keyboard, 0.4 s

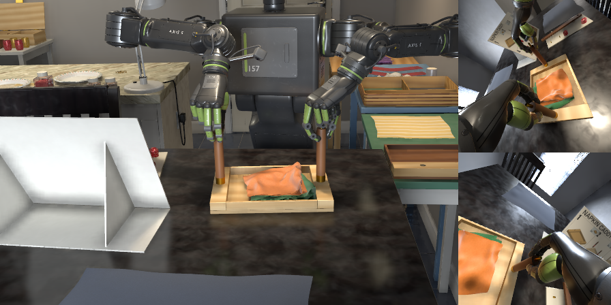R -44 419 1238, 1 100 -1, -26 -1 -97, 13, tips 16 34 123, 24 62 125, 6 62 125, -10 41 57, -22 41 52. L 195 424 1225, 1 100 -1, 96 -1 28, 14, tips 16 -35 124, 23 -64 125, 6 -63 125, -10 -41 57, -21 -41 52. Base. Camera 1482, -2 35 94, 100 4 0

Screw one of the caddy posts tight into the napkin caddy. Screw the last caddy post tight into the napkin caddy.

R> f1 s1 e44 x13 thumb -2 -10 5 index 1 6 2 middle 0 6 3 ring 0 1 -1 little 0 1 -1 L> a1 f1 s1 e44 x14 thumb -1 5 2 index 1 -2 0 middle 0 -2 1 ring 0 -1 -1 little 0 -1 -1
